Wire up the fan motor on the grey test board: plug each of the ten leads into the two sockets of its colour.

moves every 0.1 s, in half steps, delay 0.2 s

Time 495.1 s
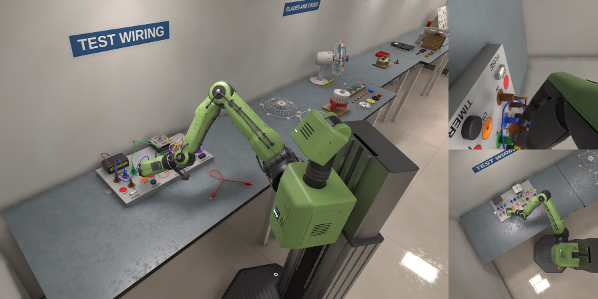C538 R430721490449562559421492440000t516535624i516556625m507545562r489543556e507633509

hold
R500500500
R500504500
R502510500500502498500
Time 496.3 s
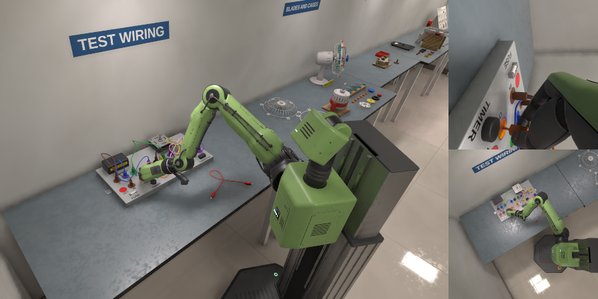C538 R430726491452562561418493443001t516535624i516557626m507545562r489543556e502634504

Rt502517494i503481492
Rt503519493i504479491
Rt504522491i505476489
Rt504524490i505474488
Rt504525489i506473486
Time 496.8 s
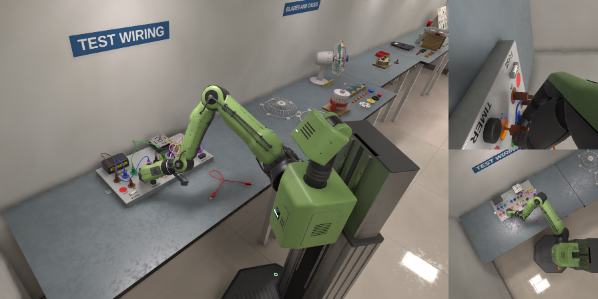C538 R430726490452562562418493443000t515536624i516557626m507545562r489543556e501634502

R500506500
R500510500499498496500
R500514500
R502516500499500496500
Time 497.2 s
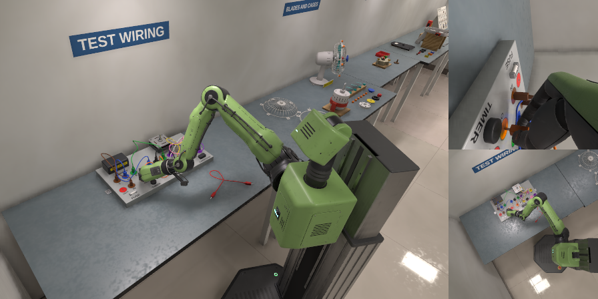C538 R430726490452562562418493443000t515536624i516556625m507545562r489543556e501634502

R502516500
R502518500499502498500
R501520502
R501520504499502498500
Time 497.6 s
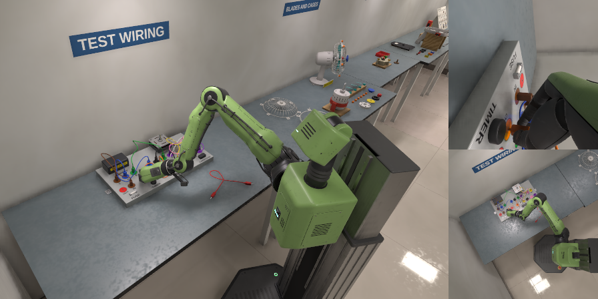C538 R430728490453563562418494443000t514537623i516557625m507545562r489543556e500634502

R503518505t508523491i506473487
hold
R504518501
R502518500
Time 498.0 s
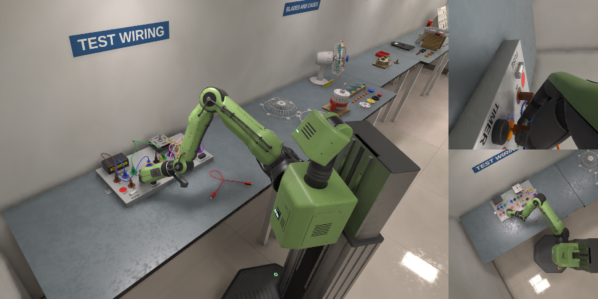C538 R430728490453563562417493444000t513537623i516558626m507545562r489543556e499635501

R500518500499500496500t505524490
hold
hold
hold
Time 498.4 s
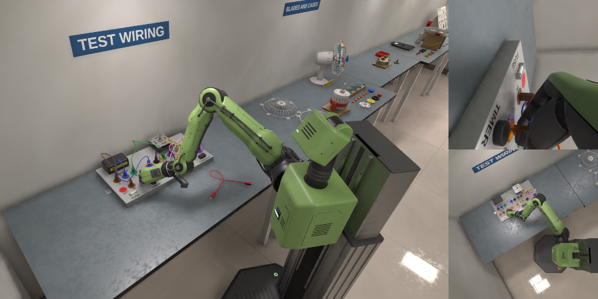C538 R430729490453563562417493444000t511538623i516558626m507545562r489543556e498635500

hold
R504516501
hold
R506518501t509524490
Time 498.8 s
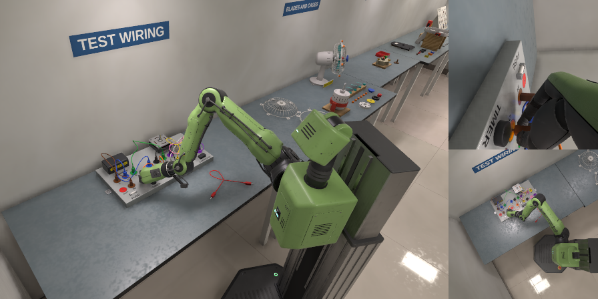C538 R430729490453563562417493444000t510538623i516558626m507545562r489543556e498635500

R507520504499502496500
R507520506
R502518507
R499518506
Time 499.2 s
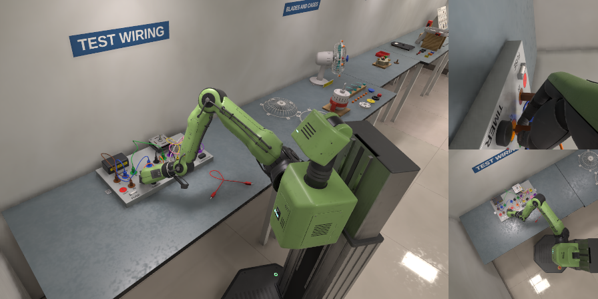C538 R431729490454563563417493445000t509539622i516559626m507545562r489543555e498635500

R497518505
R498518501
R498518500
R500516498
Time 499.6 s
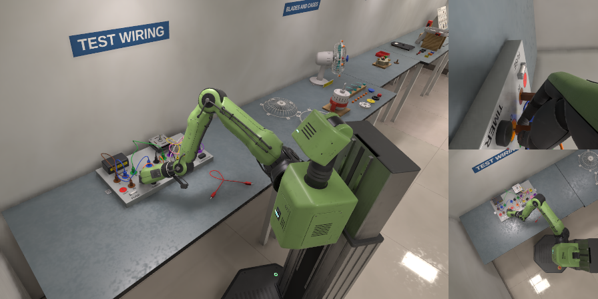C538 R430730490454563562417493445000t509539622i516558626m507545562r489543556e498635500

R505516497
hold
R502514499499498496500
hold
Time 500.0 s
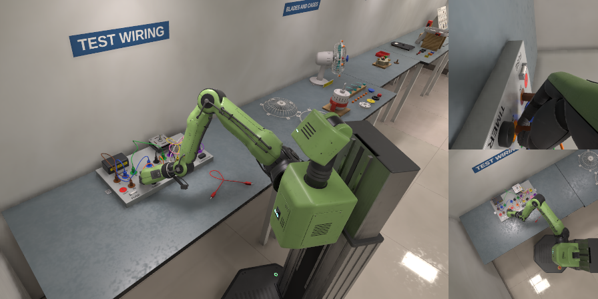C538 R430730490454563563417493445000t509539622i516558626m507545562r489543556e497635499

hold
R502508500500500498500t505512496i503485495
R500502500500500500500t500501500i500499500
R500502500t500498500i500501500
Rt500498500i499503500
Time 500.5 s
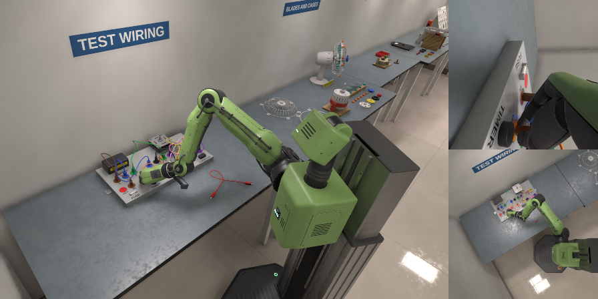C538 R430730490454563563417493445000t509538623i516559626m507545562r489543556e497635499

Rt500497499i499504499
R502498499t502492500i499508499m500500502r500499502
R512482486500498502500t504491501m500499507r500499505
R521464472499496506500t505493502i500504500m500499505
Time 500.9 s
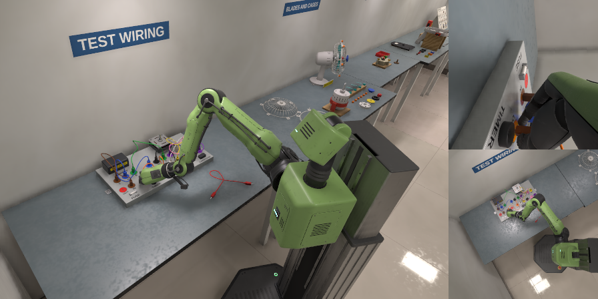C538 R430730490454563562417493445003t508535623i515561626m507545562r489543556e497635499

R526440463495498513500t504497501m500498505r501499505
R526422463489500518500m499500505r501499505
R519424474483504518500t502500500
R512436486477508519500m500501504r500499504
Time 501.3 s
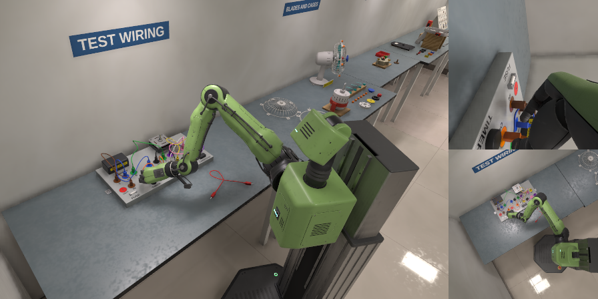C538 R434722485449562560418488444014t513526624i515568625m507543568r489542561e501632502

R509442490471510518500r500499502
R511444490465512518500m500500502
R513448491456512518500
R515452489451512517500
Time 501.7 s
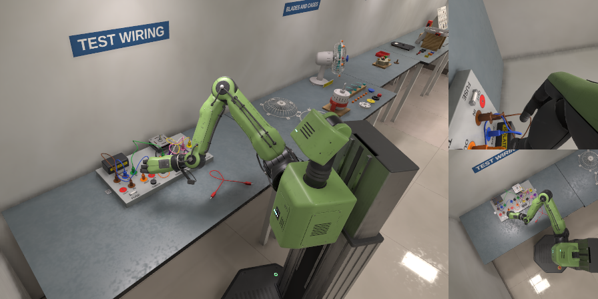C538 R437708480444564552419468452014t515526624i515568625m507543573r490541566e511629509

R518462486449510514500
R521472482448508512500
R523488481449506508500
R525506482448506504500
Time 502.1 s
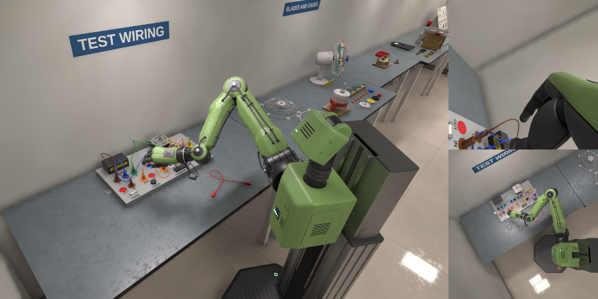C538 R440698477439572533421444475014t515526624i515568625m506543574r490540566e521634520

R523518483451508500500
R520524486453508499500
R515524491462508497500
R512520495472506497500
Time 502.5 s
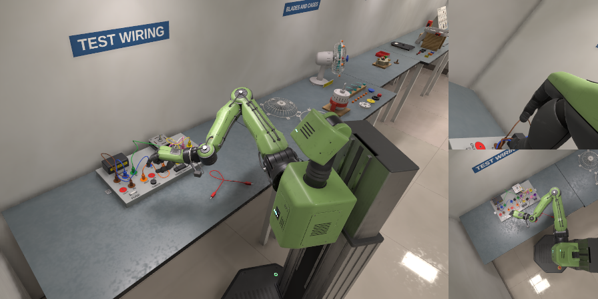C538 R446699472437578506422437504014t515526624i515568625m506543574r490540566e529649529

R507512496484504498500
R502504499
hold
hold
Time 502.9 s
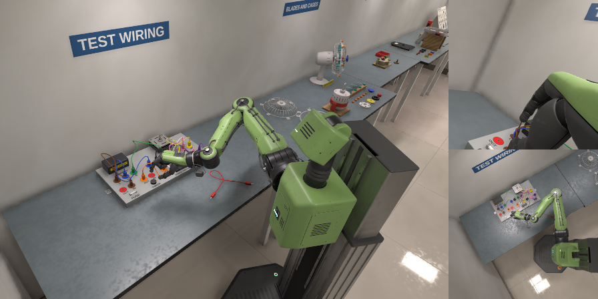C538 R448703470438578492422441521014t515526624i515568625m506543574r490540566e532661532

R500498500
R500490500e502496500
R500476500e503486503
R500460500e500462500
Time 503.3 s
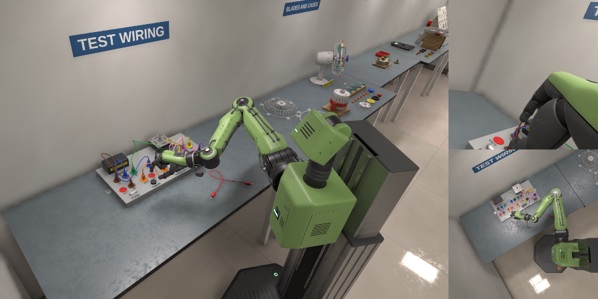C538 R448703470439578492422441522014t515526624i515568625m506543574r490540566e532660531

R500448500e495438497
R500444500e491428494
R500448500e495440497
R502454500e500456500
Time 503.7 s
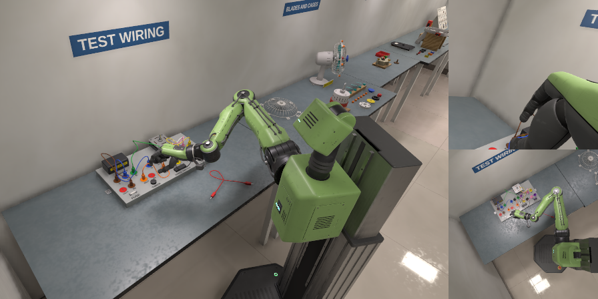C538 R448693470438578492422441522014t515526624i515568625m506543574r490540566e532652531

R501460502e505470503
R500470502e513498507
R500486500e509508506
hold
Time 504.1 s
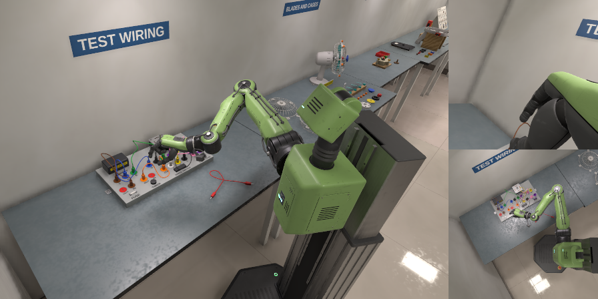C538 R448684470438578492422441522014t515526624i515568625m506543574r490540566e532641531

hold
hold
hold
B499500499
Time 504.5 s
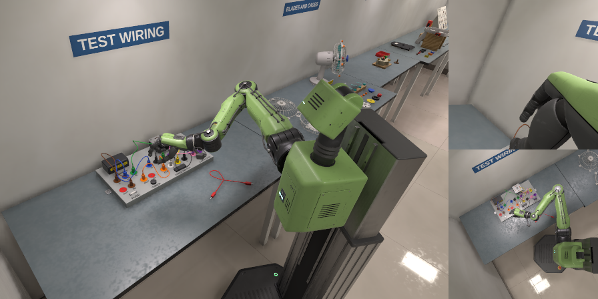C538 R448683470439578492422441521014t515526624i515568625m506543574r490540566e533642532

B490500489
B475501472
R507496504 B462502455
B456502449
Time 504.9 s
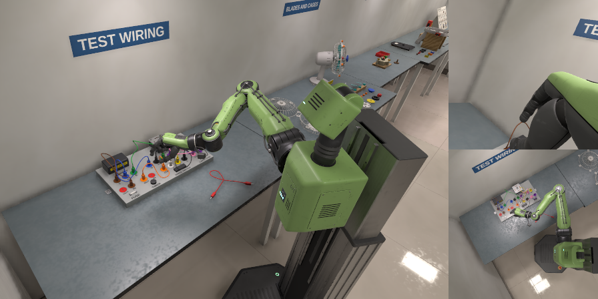C538 R451684473439579493422442523014t515526624i515568625m506543574r490540566e535642533

B459502454
B471501468
R493502496 B487500486
hold
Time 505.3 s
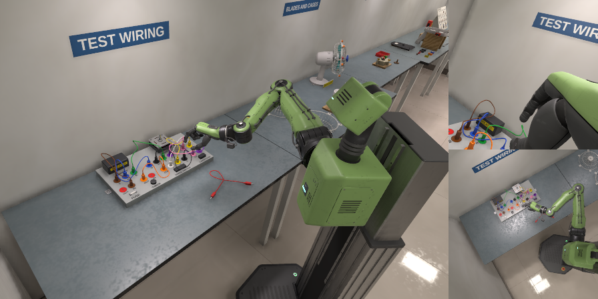C538 R481682496438578502427441534014t515526624i515568625m506543574r490540566e570642542

R492504498
hold
hold
hold
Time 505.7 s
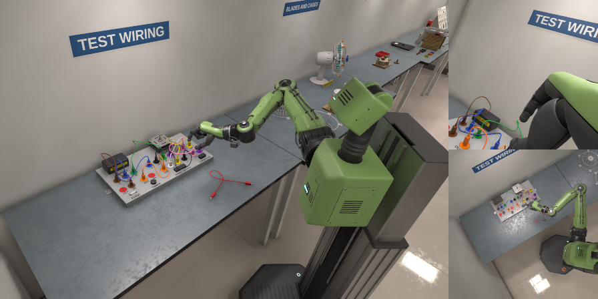C538 R482683497438579503427441535014t515526624i515568625m506543574r490540566e576641543

hold
hold
hold
hold
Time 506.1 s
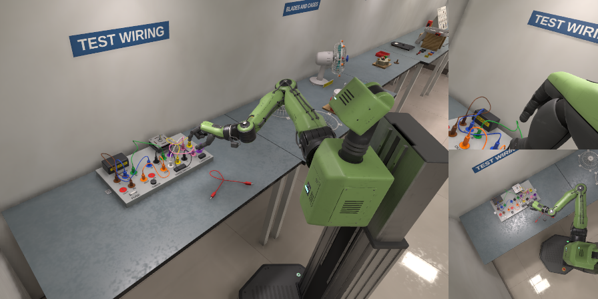C538 R482683497438579503427441535014t515526624i515568625m506543574r490540566e576641543

R504506499502500499500
R511516499503500495500
R516546502505498487500
R522578503506494477500
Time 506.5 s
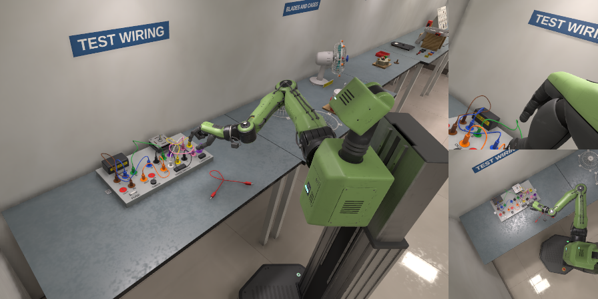C538 R483684497439579503426442534014t515526624i515568625m506543574r490540566e577642543

R533596500503494472500
R547600495501494469500
R558596508506502468500
R565588520507510471500
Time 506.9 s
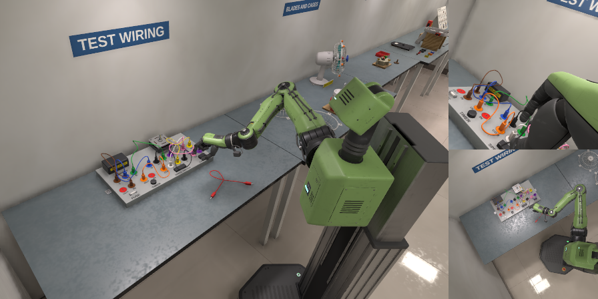C538 R490701497453588504416454530014t515526624i515568625m506543574r490540566e577644543

R571576511500512475500
R574564494490512481500
R553540470480506489500
R523518458474500498500
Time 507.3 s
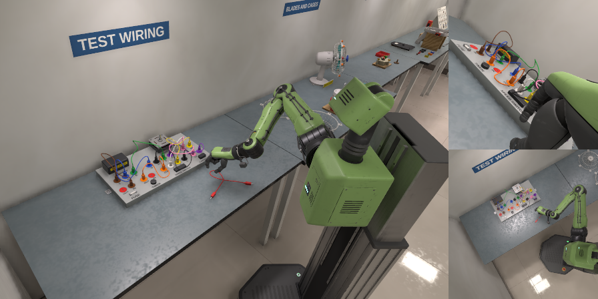C538 R505720499472596507411471535014t515526624i515568625m506543574r490540566e577647543

R497510472477500502500
R485510494484502504500
R487506503493502502500
hold
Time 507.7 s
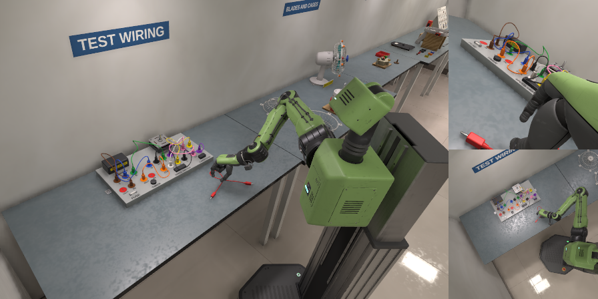C538 R509724493473596492411479541014t515526624i515568625m506543574r490540566e583654543

R499500498500500500500
hold
hold
R500504494489504501500
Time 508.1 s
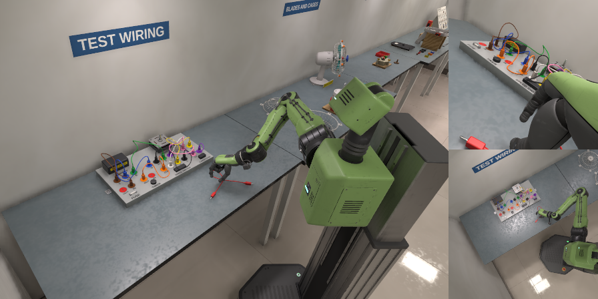C538 R508725493472596490411479541014t515526624i515568625m506543574r490540566e584656543

R497510487479506501500
R497516481468508502500
R498520477460510503500
R498520477458508502500
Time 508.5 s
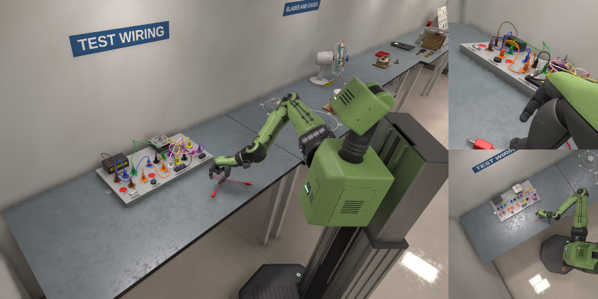C538 R507726491471594480413483546014t515526624i515568625m506543574r490540566e585657543

R497522479463504501500
R497524481468500502500
R498524485472498503500
R499522489478496505500
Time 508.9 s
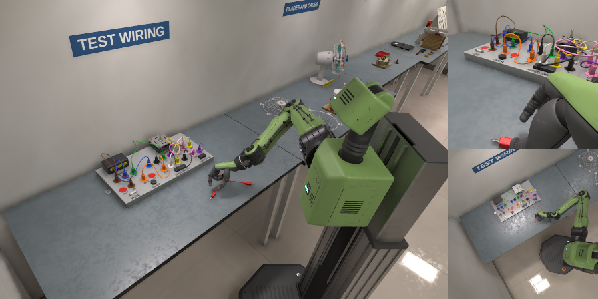C538 R507731485468584455415497553014t515526624i515568625m506543574r490540566e591664542

R500522492484494506500
R500520494488494507500
R499516496492496508500
R499512498494496507500
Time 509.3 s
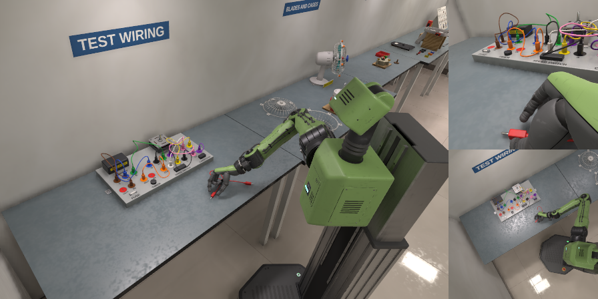C538 R506735482467574441414501550014t515526624i515568625m506543574r490540566e599673539

R500508498
R500504498500500502500
hold
R500502500
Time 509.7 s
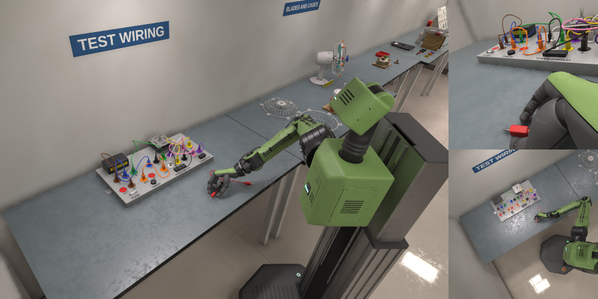C538 R506737481465570438412499548014t515527624i515568625m506543574r490540566e603679536

hold
Rt499502500i500496500
Rt499503500
Ri500495500
Rt499504500i500495500
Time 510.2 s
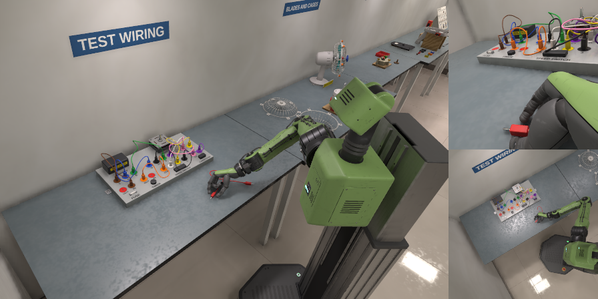C538 R506737481465570438413499548013t516527624i515566625m506543574r490540566e604679536

Rt499504500i500495500
Rt499504500i500495500
R500500502500498500500t499505500i501494500
Rt499505500i501494500
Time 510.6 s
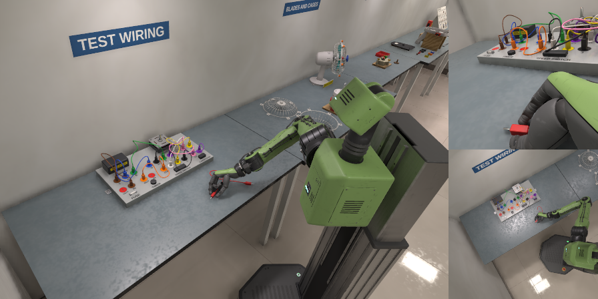C538 R506737481465570438412499548008t516529625i515561626m506543574r490540566e604679536

Rt499505500i501494500
Rt499505498i500495498
Rt500515495i502485494m500500498r500500498
Rt502525490i505476488m500500497r500500497
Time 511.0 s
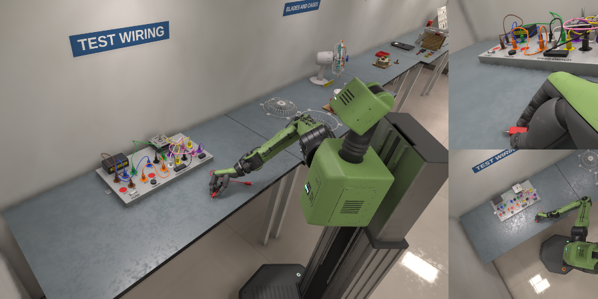C538 R506737481466570437412499547002t516532625i516556626m506543574r490540566e603678536

Rt501521492i504481491m500500497
R498500500t500513496i502489496m500500497r500500497
R493494494499496506500m500500497r500500497
R488484491496490509500t500512496m500500497
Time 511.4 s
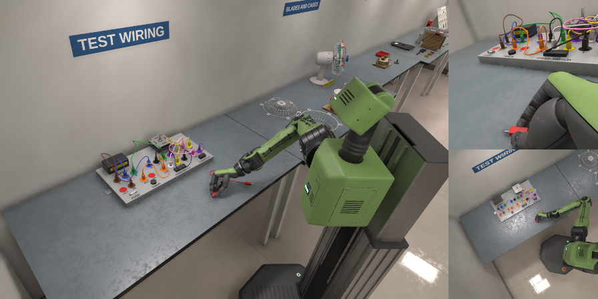C538 R506737481466570438412499548000t516534624i516555625m506543571r490540563e603679536

R481474487492484515500i502488495m500500497r500500497
R477466484489480518500
R478460482489478520500m500500497r500501497
R478454480488478524500
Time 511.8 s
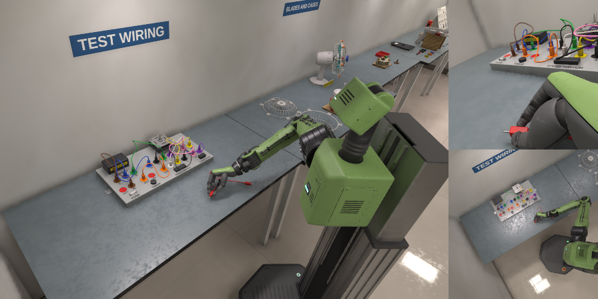C538 R503733479466564432408494540001t516534624i516555625m506544568r490541560e602679536

R478452482487478526500
R479448485487478526500m500501497r500501499
R481444485489478526500
R485440486489478528500
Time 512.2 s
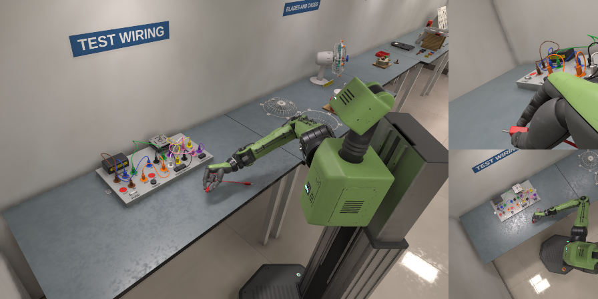C538 R498723475468552421405480525001t516534624i516555625m506544565r490541557e599680536

R485432486486478534500t501512496r500501499
R485422486484478539500
R487414486483478545500
R488408489482480549500t501514496i502487495
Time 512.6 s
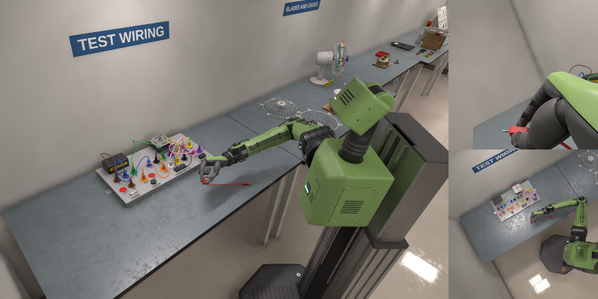C538 R495708471472537411409459511001t516534624i516555625m506545563r490543556e596682536

R488404491481484551500
R490404491481488553500t502516495i503484494
R490406489478492554500t502519493i503482492
R491410487476494554500t502521492i504479491
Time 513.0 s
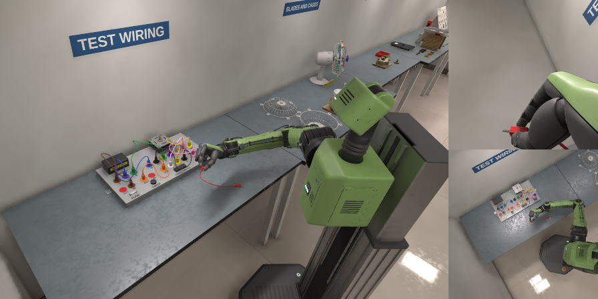C538 R492686469476515404429429507001t516534624i516555625m506545563r490543556e590691531

R489410485475498551500t503524490i505477489
R486412482473502551500t503526489i505475487
R482416479469506550500t502523491i504477489
R478418474466508547500t501514495i503485494
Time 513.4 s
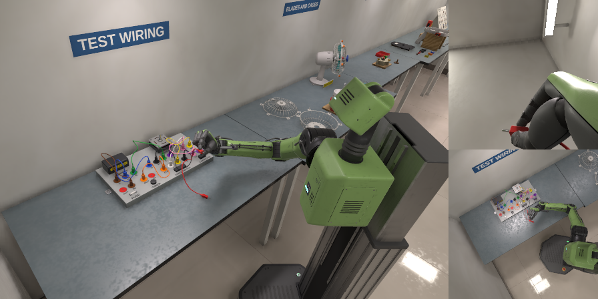C538 R490665466478488403463409520000t516534624i516555625m506545563r490543556e579703520

R469422468461510540500t501511497i502489496
R460428461457512533500
R451448455458512520500
R444468451461512509500
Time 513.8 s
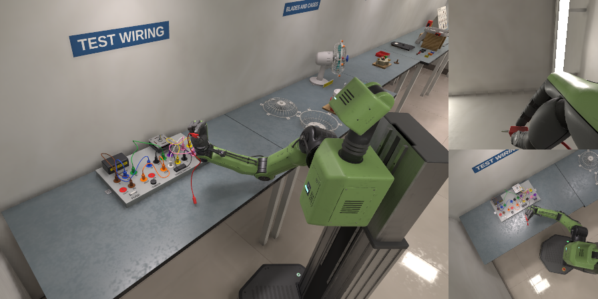C538 R484646461481455413496411546001t516534624i517555625m506545563r490543556e560714500

R442482451466510498500
R442492451471508491500
R441500448477506486500
R439502446480506483500t502513496
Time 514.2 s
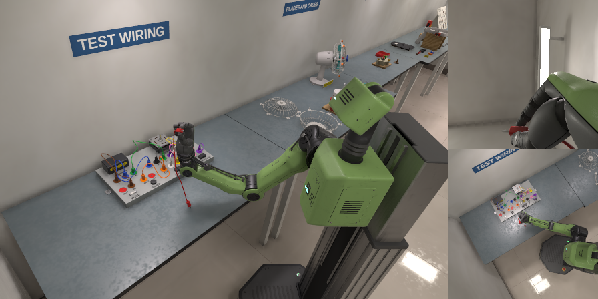C538 R472638451478431431505428570001t516533624i517555625m506545563r490543556e545717472

R440504444484506482500
R441502440487506478500
R437502437492506475500
R435502437496504476500t502515495i501486495
